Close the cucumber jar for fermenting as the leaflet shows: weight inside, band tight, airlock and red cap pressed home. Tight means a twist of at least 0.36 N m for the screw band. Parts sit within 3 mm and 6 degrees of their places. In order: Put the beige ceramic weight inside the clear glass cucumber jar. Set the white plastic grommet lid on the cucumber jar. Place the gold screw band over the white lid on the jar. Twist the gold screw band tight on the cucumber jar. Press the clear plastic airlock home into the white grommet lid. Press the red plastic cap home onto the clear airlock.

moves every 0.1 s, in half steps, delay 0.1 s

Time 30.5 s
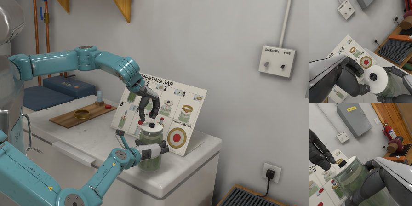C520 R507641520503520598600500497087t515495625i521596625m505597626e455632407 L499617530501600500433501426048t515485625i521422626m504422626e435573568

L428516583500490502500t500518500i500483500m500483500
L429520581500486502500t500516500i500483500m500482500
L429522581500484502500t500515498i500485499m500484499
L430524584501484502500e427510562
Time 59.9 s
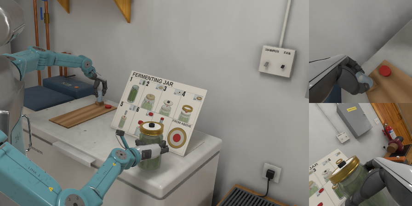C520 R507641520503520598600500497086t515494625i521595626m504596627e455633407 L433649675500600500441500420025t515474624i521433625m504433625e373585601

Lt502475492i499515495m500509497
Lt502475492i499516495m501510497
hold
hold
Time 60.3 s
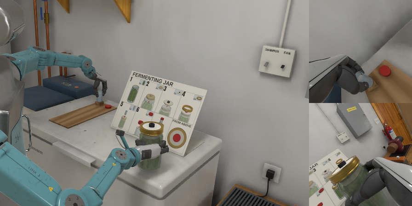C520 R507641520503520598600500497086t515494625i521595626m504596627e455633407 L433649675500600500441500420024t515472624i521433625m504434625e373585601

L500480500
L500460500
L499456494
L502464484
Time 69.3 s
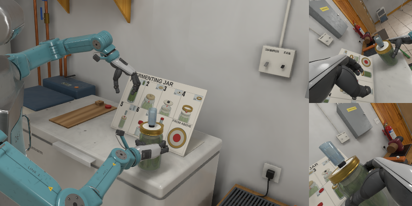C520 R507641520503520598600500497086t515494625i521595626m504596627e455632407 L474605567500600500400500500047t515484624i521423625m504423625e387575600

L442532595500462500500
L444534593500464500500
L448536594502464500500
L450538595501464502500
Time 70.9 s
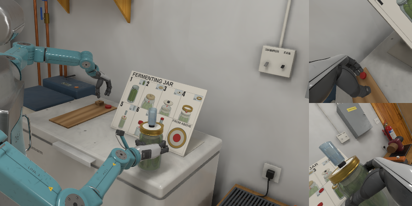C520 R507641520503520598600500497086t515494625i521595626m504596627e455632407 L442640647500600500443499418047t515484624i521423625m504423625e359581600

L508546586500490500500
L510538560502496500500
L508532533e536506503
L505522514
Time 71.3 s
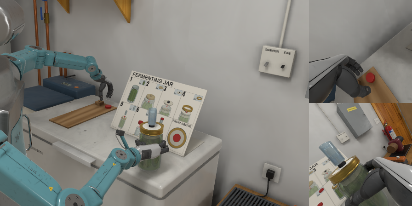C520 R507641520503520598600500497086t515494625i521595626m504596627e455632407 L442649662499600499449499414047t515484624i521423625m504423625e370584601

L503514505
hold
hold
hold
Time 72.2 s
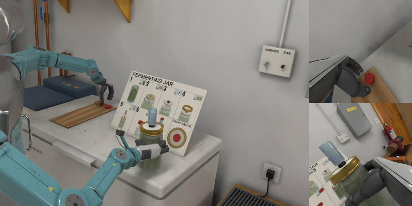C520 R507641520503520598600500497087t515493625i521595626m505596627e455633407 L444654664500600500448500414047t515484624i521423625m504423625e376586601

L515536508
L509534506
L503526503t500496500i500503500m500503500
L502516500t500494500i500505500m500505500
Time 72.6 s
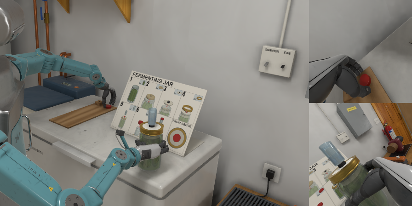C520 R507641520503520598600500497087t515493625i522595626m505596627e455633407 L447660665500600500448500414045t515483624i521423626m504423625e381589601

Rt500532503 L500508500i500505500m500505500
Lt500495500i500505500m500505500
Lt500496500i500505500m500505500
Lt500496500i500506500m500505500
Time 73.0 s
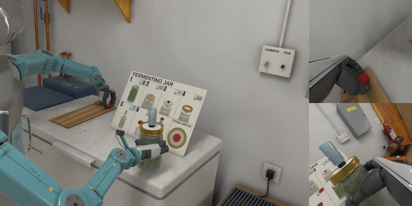C520 R507641520503520598600500497087t515493625i522595626m505596627e455633407 L447661665500600500448500414034t515478625i521429626m504429625e381589601

Lt500501500i500506500m501500500
Lt501489497i499507498m501503498
Lt502476493i499513496m501507497
Lt503471491i499515495m500509497
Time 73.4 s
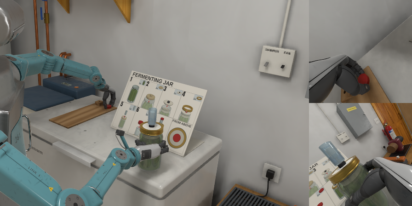C520 R507641520503520598600500497087t515493625i522595626m505596627e455633407 L447661665500600500448500414030t515476624i521432625m504431625e381589601

Lt502478494i500512496m500507498
hold
Li499513496
hold
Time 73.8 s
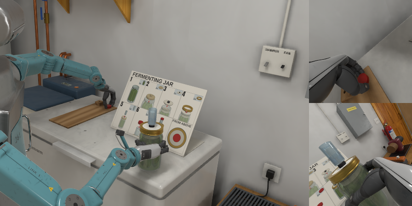C520 R507641520503520598600500497087t515493625i522595626m505596627e455633407 L447661665500600500448500414029t515476624i522432625m504431625e381589601

L500494498
L499480496
L494466482
L489458460500502500500
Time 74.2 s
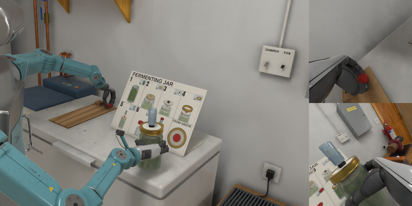C520 R507641520503520598600500497087t515493625i522595626m505596627e455633407 L446659665500600500448500414029t515476624i521432625m504431625e380588601

L489452436500506500500
L490448417500510500500t502476493i499515496m500509498
L494448406498516500500t502473491i499516495m500510497
L500446401498522500500t502470490i499519494m501511496
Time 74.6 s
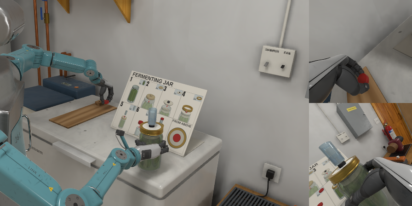C520 R507641520503520598600500497087t515493625i522595626m505596627e455633407 L444649650500600501444501417029t515475624i521432625m504431625e367584601

L504448400498526501500
L508448399498530501500
Rt501532503m500489500 L514450401498534501500
L520450402498534501500
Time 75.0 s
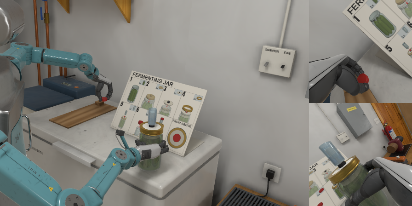C520 R507641520503520598600500497087t515494625i522595626m505596627e455633407 L445638630500600501429501429028t515475624i521433625m504431625e357581600

L524452403498534501500
L528452402500534500500
L533452401500534500500
L536454404498534501500
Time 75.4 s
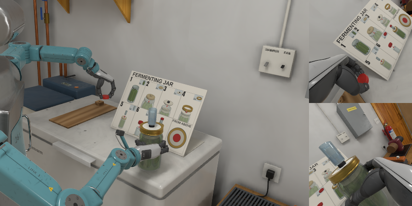C520 R507641520503520598600500497087t515494625i521595626m505596627e455633407 L451627609500600501414501448029t515475624i521433625m504431625e356580600

L539456407498536501500
L543456408498536500500t502473491i500516495m500509497
L546456406500534500500t502479494i500512497m500507498
L549458409500534500500e569488505
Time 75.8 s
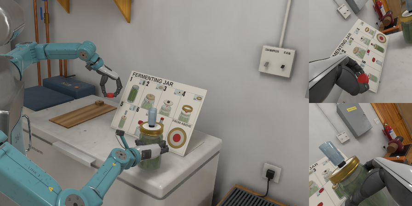C520 R507641520503520598600500497087t515494625i521595626m505596627e455633407 L459618590500600500404500471028t515475624i522433625m504431625e364580601

L551460410498534500500m501508497e574482500
L553462410498536500500e578480494
L555466411500536500500
L557464411500536500500
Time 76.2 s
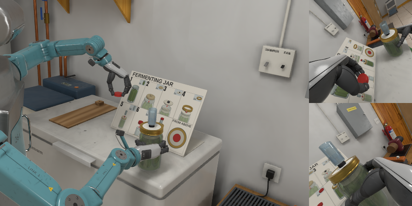C520 R507641520503520598600500497087t515493625i521595626m505596627e455633407 L472609568500600501400500500029t515475624i522433625m504430625e384576600

L559466411498534500500
L561470412498534500500
L563472412500534500500e589482464
L563474412500534500500e587480457
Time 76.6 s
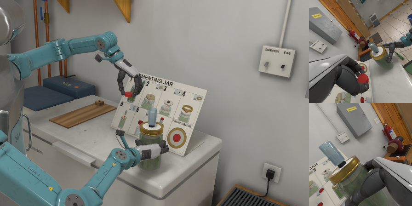C520 R507641520503520598600500497087t515494625i521595626m505596627e455633407 L485602550499600500403499525029t515475624i522433625m504430625e403573595

L563476412500530498500e584482451
L565478411499524498500t502479494i499513496m501509497e582484444
L562486414498518500500t502476492i498515495m501510496e576488441
L559492420500512500500t502479494i498513496m500509497e569490439
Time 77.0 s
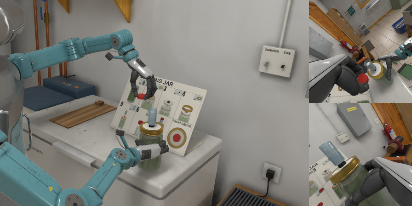C520 R507641520503520598600500497087t515494625i521595626m505596627e455633407 L497598534499600500409500541029t515475624i522433625m504430625e417570586

L547500435500506498500t502476492i499515495m500510496e552494449
L531508456t502478494i499513496m500509497e531496466
L516516477t502475492i499515495m501510497e514504485
L506516491t502480495i499512497m501508498
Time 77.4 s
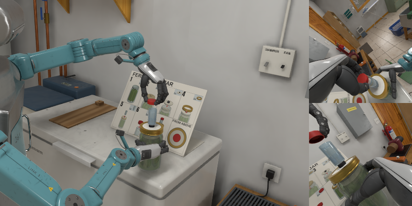C520 R507641520503520598600500497087t515493625i521595626m505596627e455633407 L505599522500600500411500545028t515475624i521433625m503431625e428568576

L502510499
hold
L500502502t501480494
hold
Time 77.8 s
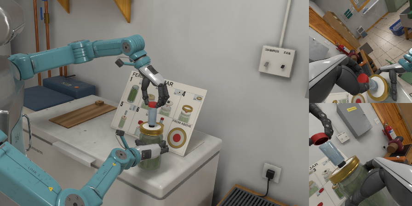C520 R507641520503520598600500497087t515493625i521595626m505596627e455633407 L506600521500600500411500545029t515475624i521433625m504430625e429569575

hold
L500500500
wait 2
L500504500
L498510500
L498518500
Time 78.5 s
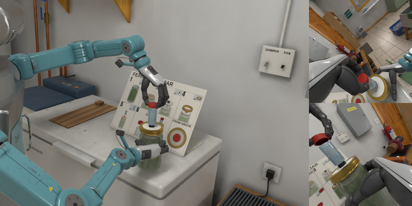C520 R507641520503520598600500497087t515493625i521595626m505596627e455633407 L506601521500600500411500545029t515475624i521432625m504430625e429570575

L498520500
L500514500
hold
hold
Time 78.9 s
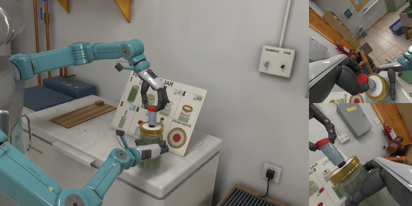C520 R507641520503520598600500497087t515493625i521595626m505596627e455633407 L506604521500600500411500545029t515475624i521432625m504430625e428571576

Rt502532503
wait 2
L500508500
L500516500
L500520500
L500520500t502479494i499513496m501509497
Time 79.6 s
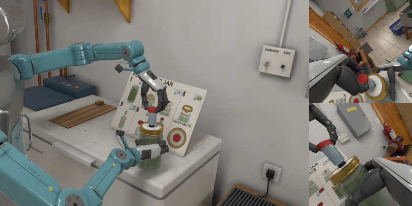C520 R507641520503520598600500497087t515494625i521595626m505596627e455633407 L506606521501600500411501545029t515475624i521433625m504431625e428572576

L500520500t502476492i499515495m501510496
Lt502473491i499517494m501511496
Lt502471490
hold
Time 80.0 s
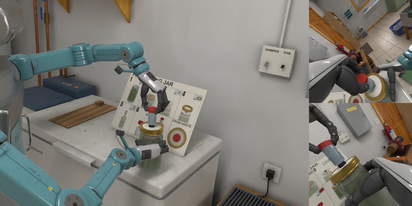C520 R507641520503520598600500497087t515494625i521595626m505596627e455633407 L506606521501600500411501545028t515475624i521434624m504431624e428573576

hold
L500508502
L500504502
L500498502
L500494502
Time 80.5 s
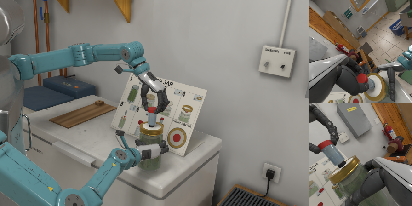C520 R507641520503520598600500497087t515494625i522595626m505596627e455633407 L506606521500600500411500545027t515475624i521434624m504431625e428572576

L500494502
Lt502474492i499514496m500510497
Lt502471490i499516495m500511496
hold
Lm501512496
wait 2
Rt501516503i499486501m500495500 Lt501485496i499508498m500506498
R499500498t500501500i500499500m500499500 L500498500t499500500i500501500m499500500
R499498496t500499500i500501500m500501500 Lt500501500i500499500m500499500
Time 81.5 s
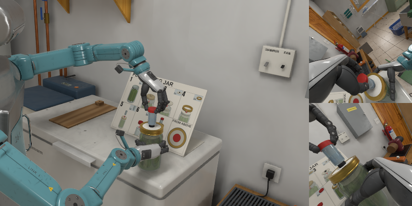C520 R507641520503520598600500497088t515493624i521595626m505596627e455633407 L506606521500600500411500545029t515475624i522433625m504430625e428572576

R499498494i500501500m500501500 L500496502t500501500i500499500m500498500
R499496479t500499499i500501500m500502500 L498482501t500501500i500498500m500498500
R498492465t500499499i500502500m500503500 L496468501t500502500i500498500m500498500
R497490444t500497499i500507499m500506500 L484462500t500508500i499492500m500492500
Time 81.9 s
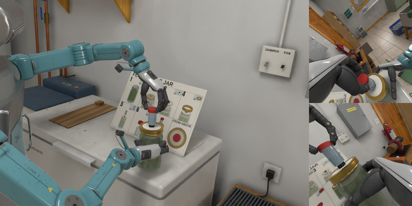C520 R507640518503520598600500497092t515492624i522598625m505599627e455632403 L506603521500600500411500545034t515477624i522430625m503428625e428571576

R499486430m500506499 L469466501t500510500i499489500m500490500
R497484419t500498500i500504499e497482419 L446464501m501494500e471478526
R496482417m500503499e496476417 L425464502e461476534
R497486429i500501500 L419464503
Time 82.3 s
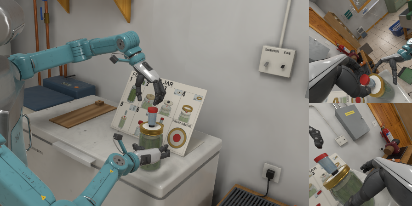C520 R506638505503520598600500497096t515488623i522605624m505605626e454630392 L499597521500600500411500545052t515486624i521420625m504419625e425568578

R498490450 L423466504
R499494471 L441474504
R500496484 L460484503
L477492501
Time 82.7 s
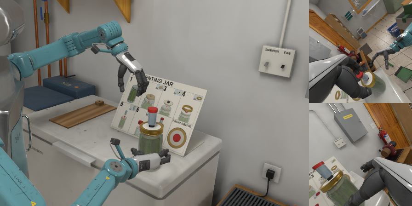C520 R506635493503520598600500497096t515488623i522606624m505606626e453627380 L484590522501600500410501545053t515488624i521419625m504419625e417565585

L487494501
hold
hold
hold
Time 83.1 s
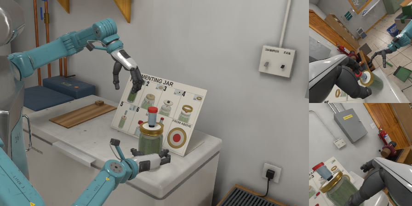C520 R506635492503520598600500497096t515488623i522606624m505606626e453627380 L481588522500600500410500545053t515488624i521419625m504419625e415564586

hold
hold
hold
hold
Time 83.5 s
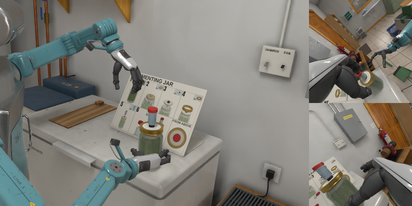C520 R506635492503520598600500497096t515488623i522606624m505606626e453627380 L481588522500600500411500545053t515488624i521419625m504419625e415564586

hold
hold
hold
hold
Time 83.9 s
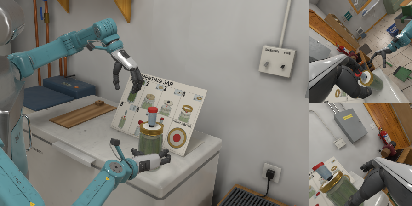C520 R506635492503520598600500497096t515488623i522606624m505606626e453627380 L481588522500600500411500545053t515488624i521419625m504419625e415564586

done
